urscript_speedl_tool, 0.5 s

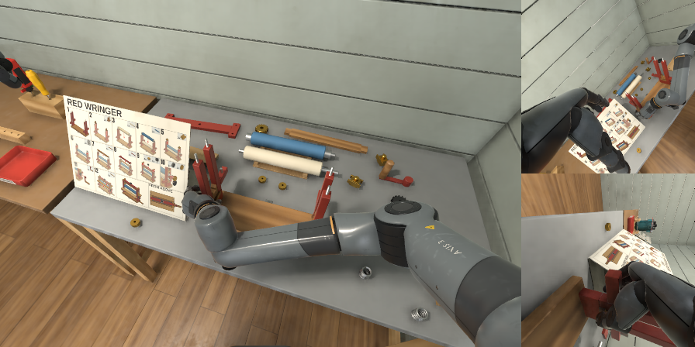R -149 606 396, 23 65 72, -96 6 26, 38, tips 16 19 124, 26 74 125, 6 74 124, -15 74 121. L -350 161 243, 1 100 1, -57 1 -82, 96, tips 17 13 122, 29 -106 123, 6 -107 125, -18 -107 121. Base. Head 0 50. Camera 686, 0 77 64, 100 0 0

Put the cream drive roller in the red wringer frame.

speedl(in_tool([-0.002, -0.001, -0.039, 0.00, 0.00, 0.00]), a=5) # right
rq_move(156) # right
set_thumb([0.001, 0.002, 0.001]) # right
set_index([0.000, 0.000, 0.000]) # right
set_middle([0.000, 0.000, 0.000]) # right
set_ring([0.000, 0.000, 0.000]) # right
speedl(in_tool([0.000, 0.000, 0.000, 0.00, 0.00, 0.00]), a=5) # left
rq_move(0) # left
set_thumb([0.000, 0.000, 0.000]) # left
set_index([0.000, 0.000, 0.000]) # left
set_middle([0.000, 0.000, 0.000]) # left
set_ring([0.000, 0.000, 0.000]) # left
set_base([0.000, 0.000, 0.000])
set_head([0.00, 0.00])
